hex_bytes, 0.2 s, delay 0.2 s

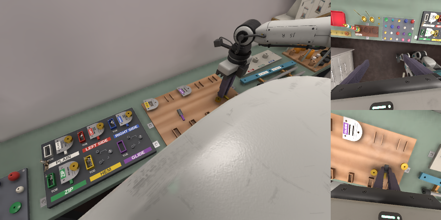R 246 494 477, 0 100 0, 81 0 59, 14. L -505 204 -144, 0 100 0, 74 0 67, 128. Base. Head -42 52. Camera 508, 0 79 61, 100 0 0

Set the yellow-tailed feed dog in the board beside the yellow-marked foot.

7FE80172C800800800ECF800800800800800800000800800800800800
